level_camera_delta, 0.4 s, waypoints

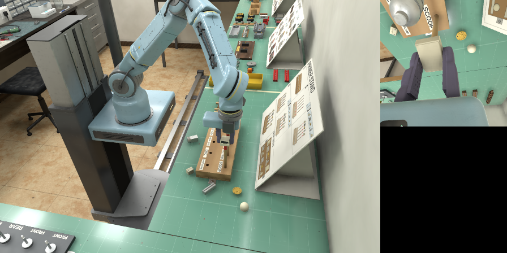R 80 586 680, 0 100 0, 97 0 -24, 27. Base. Camera 743, -4 61 79, 100 7 0

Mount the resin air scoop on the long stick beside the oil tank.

R500505500500500500473 B500500500
